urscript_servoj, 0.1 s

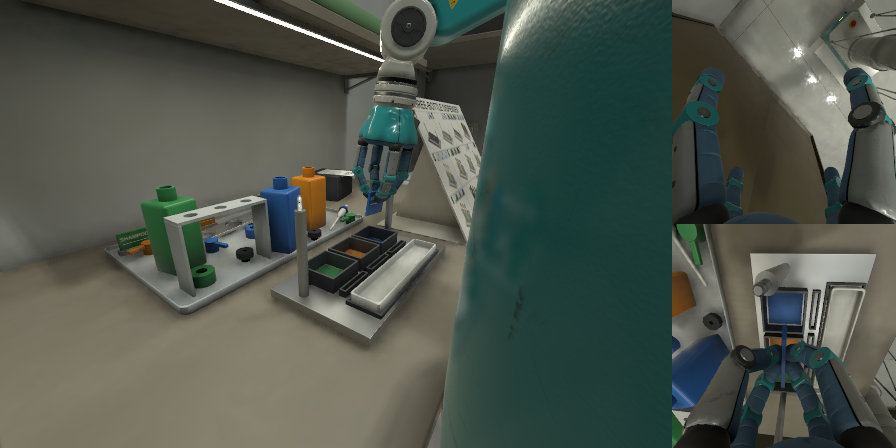R joints 52 123 -68 131 -76 58 72, 280 -477 112, 11 5 -99, -64 77 -3, 3, tips 0 -9 123, 8 0 123, 0 8 123, -9 0 122. L joints 85 96 -58 114 -66 103 -48, 358 397 277, 0 0 -100, 0 -100 0, 126, tips 0 73 123, 73 0 123, 0 -73 123, -73 0 123. Torso joints 474. Base. Head -60 20. Camera 123 -80 218, 47 -81 -35, -86 -51 0
servoj([0.9152, 2.1407, -1.1929, 2.2927, -1.3259, 1.0048, 1.2584]) # right
rq_move(248) # right
set_thumb([0.000, -0.009, 0.123]) # right
set_index([0.008, 0.000, 0.123]) # right
set_middle([0.000, 0.008, 0.123]) # right
set_ring([-0.009, 0.000, 0.122]) # right
servoj([1.4805, 1.6711, -1.0140, 1.9845, -1.1530, 1.8013, -0.8423]) # left
rq_move(0) # left
set_thumb([0.000, 0.073, 0.123]) # left
set_index([0.073, 0.000, 0.123]) # left
set_middle([0.000, -0.073, 0.123]) # left
set_ring([-0.073, 0.000, 0.123]) # left
set_torso([0.474])
set_base([0.000, 0.000, 0.0000])
set_head([-1.0392, 0.3574])

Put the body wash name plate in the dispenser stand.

servoj([0.8539, 2.1590, -1.2656, 2.2779, -1.3019, 0.9732, 1.1681]) # right
rq_move(255) # right
set_thumb([0.001, 0.002, 0.117]) # right
set_index([-0.009, 0.000, 0.113]) # right
set_middle([0.002, -0.009, 0.112]) # right
set_ring([0.003, 0.000, 0.114]) # right
set_base([0.000, 0.000, 0.0002])
